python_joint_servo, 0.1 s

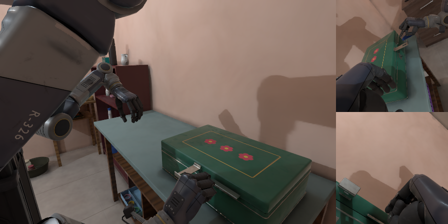R joints -16 -35 0 70 14 78 -8, 309 -189 136, 96 2 -27, 27 1 96, 0, tips 21 44 81, 17 48 125, 6 43 74, -10 40 67, -22 38 59. L joints -18 -11 54 123 62 -115 -77, 271 204 224, 6 -16 -99, -33 93 -17, 41, tips 15 -19 124, 21 -75 125, 4 -75 125, -12 -75 122, -28 -77 109. Torso joints 712. Base. Camera 6 -454 450, 55 79 -28, 81 -58 -3
right.servo_j([-0.275, -0.608, -0.002, 1.215, 0.238, 1.357, -0.148])
right.gripper.move(0.000)
right.move_thumb(0.021, 0.044, 0.081)
right.move_index(0.017, 0.048, 0.125)
right.move_middle(0.006, 0.043, 0.074)
right.move_ring(-0.010, 0.040, 0.067)
right.move_little(-0.022, 0.038, 0.059)
left.servo_j([-0.321, -0.195, 0.942, 2.143, 1.086, -2.008, -1.352])
left.gripper.move(0.041)
left.move_thumb(0.015, -0.019, 0.124)
left.move_index(0.021, -0.075, 0.125)
left.move_middle(0.004, -0.075, 0.125)
left.move_ring(-0.012, -0.075, 0.122)
left.move_little(-0.028, -0.077, 0.109)
torso.move(0.712)
base.move(0.000, 0.000, 0.000)

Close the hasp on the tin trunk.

right.servo_j([-0.283, -0.718, -0.002, 1.409, 0.243, 1.168, -0.165])
right.move_middle(0.006, 0.043, 0.075)
right.move_little(-0.022, 0.039, 0.060)
left.servo_j([-0.321, -0.194, 0.942, 2.143, 1.085, -2.008, -1.351])
left.move_middle(0.004, -0.074, 0.125)
